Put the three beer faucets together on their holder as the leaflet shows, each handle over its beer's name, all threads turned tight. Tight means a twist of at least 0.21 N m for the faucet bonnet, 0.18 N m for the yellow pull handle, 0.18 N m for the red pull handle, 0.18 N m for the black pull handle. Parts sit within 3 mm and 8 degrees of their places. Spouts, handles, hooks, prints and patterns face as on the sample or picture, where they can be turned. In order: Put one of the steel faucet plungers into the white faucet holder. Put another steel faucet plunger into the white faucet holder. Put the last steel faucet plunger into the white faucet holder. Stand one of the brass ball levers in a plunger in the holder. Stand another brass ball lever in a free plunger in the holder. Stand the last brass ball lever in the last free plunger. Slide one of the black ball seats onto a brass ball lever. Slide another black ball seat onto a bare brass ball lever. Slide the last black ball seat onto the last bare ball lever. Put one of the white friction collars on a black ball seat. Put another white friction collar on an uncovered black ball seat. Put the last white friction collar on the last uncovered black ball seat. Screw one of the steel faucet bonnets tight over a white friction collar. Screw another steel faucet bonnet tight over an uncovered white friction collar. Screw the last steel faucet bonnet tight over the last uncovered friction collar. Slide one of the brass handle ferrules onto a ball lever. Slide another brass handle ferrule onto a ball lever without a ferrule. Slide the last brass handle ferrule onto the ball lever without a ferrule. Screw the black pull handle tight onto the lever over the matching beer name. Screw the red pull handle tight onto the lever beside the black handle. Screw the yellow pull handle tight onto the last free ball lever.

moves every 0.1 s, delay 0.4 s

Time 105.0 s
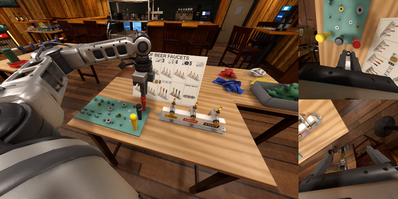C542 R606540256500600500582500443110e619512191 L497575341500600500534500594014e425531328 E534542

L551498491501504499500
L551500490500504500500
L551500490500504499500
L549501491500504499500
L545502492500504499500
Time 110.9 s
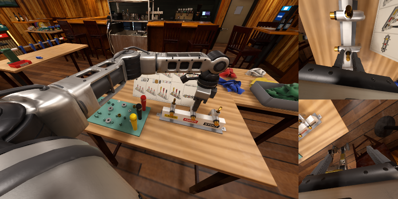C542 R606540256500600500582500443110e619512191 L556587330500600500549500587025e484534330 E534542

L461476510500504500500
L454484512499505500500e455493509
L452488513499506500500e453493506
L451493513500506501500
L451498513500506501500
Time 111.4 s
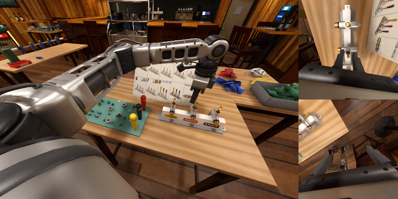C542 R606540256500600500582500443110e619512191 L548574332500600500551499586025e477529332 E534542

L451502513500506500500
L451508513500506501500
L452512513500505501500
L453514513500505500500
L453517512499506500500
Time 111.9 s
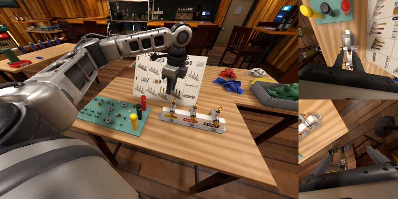C542 R606540256500600500582500443110e619512191 L522569339500600500560499580025e451527335 E534542

L454519512499506501500
L455521512500505501500
L456522512500505500500
L455522512500506500500
L455522512500506500500
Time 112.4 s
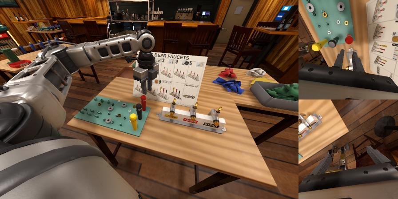C542 R606540256500600500582500443110e619512191 L496575346501600500569500573025e426531329 E534542

L456523512500505501500
L456523512500505501500
L456523512500506500500
L456523512501506500500
L462526510501504500500
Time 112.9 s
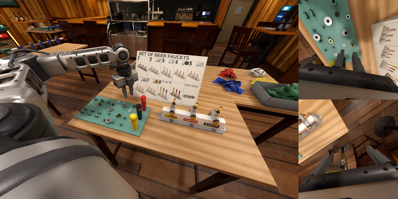C542 R606540256500600500582500443110e619512191 L471588352500600500576500565025e408533317 E534542

L473531507500503500500
L484529504
L494521502
L499512501
L500506500
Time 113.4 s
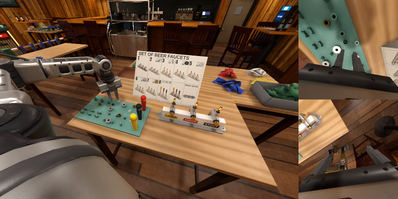C542 R606540256500600500582500443110e620512191 L447601359500600500582500557025e398532308 E534542

L501503500
hold
hold
hold
L501500500500501500500
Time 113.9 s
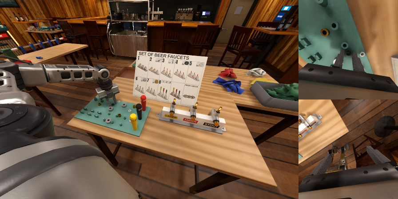C542 R606540256500600500582500443110e619512191 L443611360500600500583500556025e399533308 E534542

L501500500500501500475
hold
hold
hold
L500499499
L500492499
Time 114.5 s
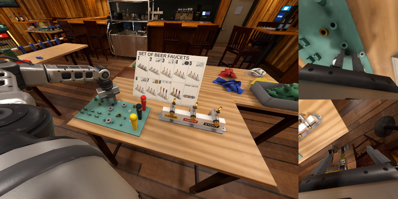C542 R606540256500600500582500443110e619512191 L444611360500600500583500555014e399533308 E534542

L502483500
L512474498
L523469494
L533468491
L538471490
L541473489e516500518
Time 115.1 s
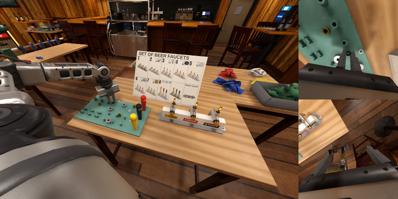C542 R606540256500600500582500443110e619512191 L445606360500600500583500556014e398533307 E534542

L543475489e519499521
L545477489e524500522
L546480488e527499523
L546483488
L546485488
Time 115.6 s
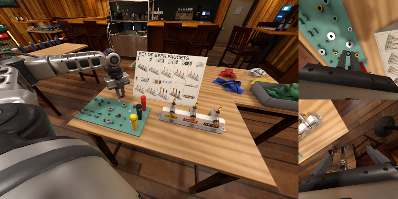C542 R606540256500600500582500443110e619512191 L464590354500600500583500555014e403533313 E534542

L548486487
L548487487
L548489487
L549490488e543495515
L549491488e546494511
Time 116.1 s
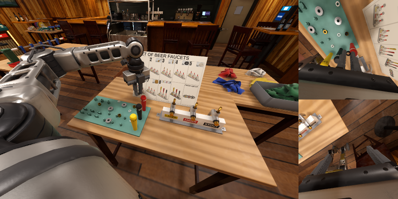C542 R606540256500600500582500443110e619512191 L490580348500600500583500556014e419532325 E534542

L548491488e546495508
L544492488e543495505
L539494489e537494501
L526499493
L514502497
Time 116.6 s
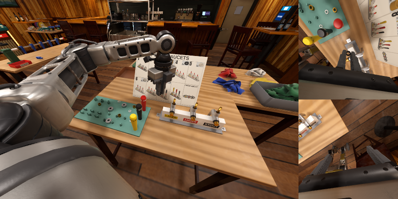C542 R606540256500600500582500443110e619512191 L516574341500600500583501555014e443531334 E534542

L506502499
L501504499
hold
hold
hold
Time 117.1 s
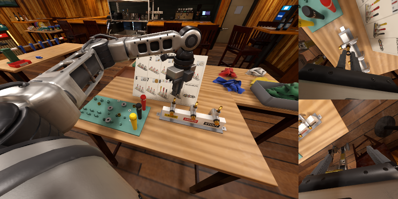C542 R606539256500600500582500443110e619511191 L532571336500600500583500555014e460527335 E534542

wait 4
L500506501
L500512501
L499512501
L499509500
L500509500
